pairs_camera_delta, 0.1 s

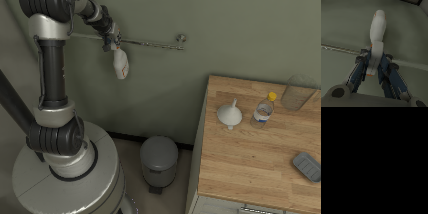R -206 -298 1206, 8 9 99, -98 -15 9, 23. Camera 1069, 0 -57 -82

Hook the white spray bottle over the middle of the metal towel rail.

grip=+12
